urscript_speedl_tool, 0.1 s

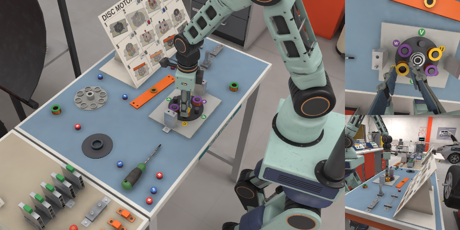R 54 977 911, 0 100 0, 21 0 98, 33. Base. Camera 1039, 1 75 67, 100 -1 0

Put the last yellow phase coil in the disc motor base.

speedl(in_tool([0.001, 0.001, 0.022, 0.00, 0.00, 0.00]), a=5)
rq_move(209)
set_base([0.000, 0.000, 0.00])
